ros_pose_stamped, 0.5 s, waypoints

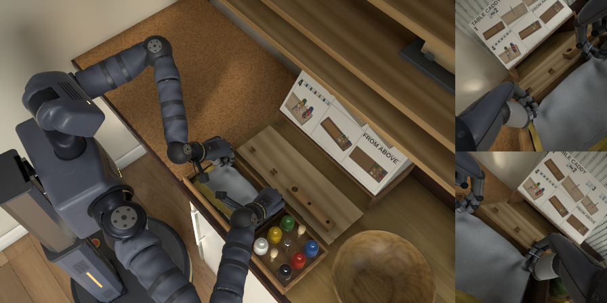R 472 -294 53, 20 8 -98, 94 27 22, 0, tips 16 43 122, 24 56 125, 6 54 124, -10 43 56, -22 42 51. L 446 -102 52, 21 -3 -98, -98 4 -21, 0, tips 18 -44 122, 23 -57 126, 5 -49 123, -10 -43 56, -22 -42 51. Base. Camera 67 -691 1332, 27 42 -87, 84 -55 0
right_pose: {position: {x: 0.4722, y: -0.2942, z: 0.0529}, orientation: {x: 0.598, y: 0.794, z: 0.094, w: 0.056}}
right_gripper: {position: 0.0000}
right_thumb: {thumb_x: 0.0160, thumb_y: 0.0431, thumb_z: 0.1224}
right_index: {index_x: 0.0236, index_y: 0.0558, index_z: 0.1251}
right_middle: {middle_x: 0.0061, middle_y: 0.0539, middle_z: 0.1235}
right_ring: {ring_x: -0.0105, ring_y: 0.0429, ring_z: 0.0558}
right_little: {little_x: -0.0220, little_y: 0.0417, little_z: 0.0506}
left_pose: {position: {x: 0.4463, y: -0.1018, z: 0.0516}, orientation: {x: -0.687, y: 0.719, z: -0.085, w: 0.066}}
left_gripper: {position: 0.0000}
left_thumb: {thumb_x: 0.0179, thumb_y: -0.0436, thumb_z: 0.1224}
left_index: {index_x: 0.0234, index_y: -0.0567, index_z: 0.1255}
left_middle: {middle_x: 0.0051, middle_y: -0.0492, middle_z: 0.1225}
left_ring: {ring_x: -0.0100, ring_y: -0.0428, ring_z: 0.0561}
left_little: {little_x: -0.0218, little_y: -0.0418, little_z: 0.0512}
base: {forward: 0.0000, left: 0.0000, turn_left: 0.000}

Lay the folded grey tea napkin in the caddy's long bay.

right_pose: {position: {x: 0.4787, y: -0.2941, z: 0.0497}, orientation: {x: 0.598, y: 0.794, z: 0.097, w: 0.058}}
right_thumb: {thumb_x: 0.0180, thumb_y: 0.0601, thumb_z: 0.1154}
right_index: {index_x: 0.0216, index_y: 0.0448, index_z: 0.1211}
right_middle: {middle_x: 0.0051, middle_y: 0.0469, middle_z: 0.1205}
right_ring: {ring_x: -0.0107, ring_y: 0.0432, ring_z: 0.0556}
right_little: {little_x: -0.0220, little_y: 0.0417, little_z: 0.0516}
left_pose: {position: {x: 0.4530, y: -0.1009, z: 0.0481}, orientation: {x: -0.687, y: 0.718, z: -0.088, w: 0.067}}
left_thumb: {thumb_x: 0.0180, thumb_y: -0.0606, thumb_z: 0.1154}
left_index: {index_x: 0.0213, index_y: -0.0441, index_z: 0.1202}
left_middle: {middle_x: 0.0051, middle_y: -0.0453, middle_z: 0.1202}
left_ring: {ring_x: -0.0101, ring_y: -0.0424, ring_z: 0.0562}
left_little: {little_x: -0.0212, little_y: -0.0410, little_z: 0.0515}
base: {forward: 0.0001, left: 0.0000, turn_left: 0.000}
